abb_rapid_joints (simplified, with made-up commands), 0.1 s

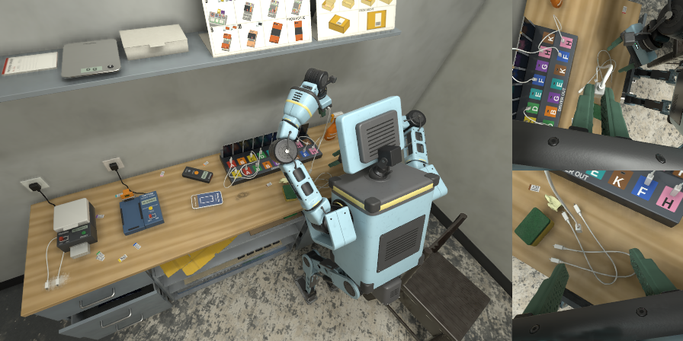R joints 138 37 -94 138 79 -69 66, 395 -53 1010, 38 33 -86, 64 -77 -1, 77. L joints 156 22 -81 69 132 -101 -26, 470 65 1307, 0 -42 -91, -100 0 1, 10. Torso joints 387. Base. Camera -227 762 2036, 54 -30 -78, -41 -91 6
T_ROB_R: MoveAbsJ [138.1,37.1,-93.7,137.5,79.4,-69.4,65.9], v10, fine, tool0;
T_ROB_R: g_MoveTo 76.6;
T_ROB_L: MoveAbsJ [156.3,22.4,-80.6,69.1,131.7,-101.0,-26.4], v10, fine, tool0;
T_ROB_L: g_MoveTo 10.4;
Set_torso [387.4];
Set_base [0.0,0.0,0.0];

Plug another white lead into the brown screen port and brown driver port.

T_ROB_L: g_MoveTo 0.0;
Set_base [0.0,0.1,0.0];
